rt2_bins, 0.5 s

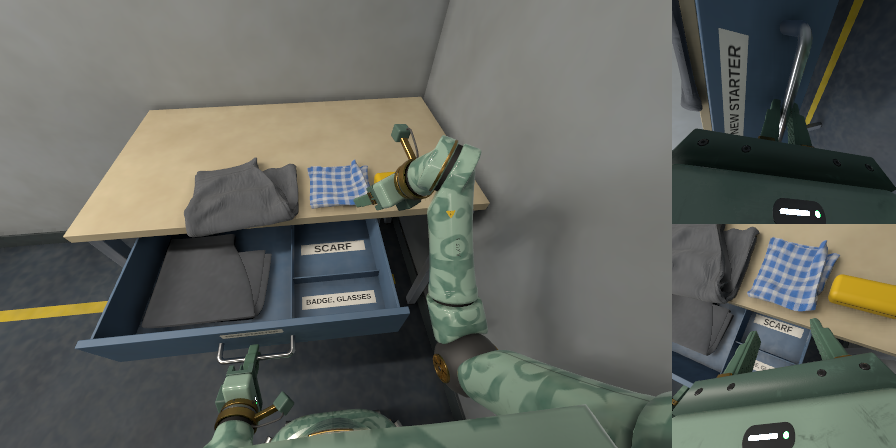R 549 -129 919, 55 32 -77, 51 -86 0, 70. L 304 161 690, 86 0 -51, -51 0 -86, 12. Base. Head -6 52. Camera 162 -8 1317, 62 -6 -79, -10 -100 0

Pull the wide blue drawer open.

0 128 128 128 128 128 128 92 120 128 128 128 128 128 255 128 128 128 128 128
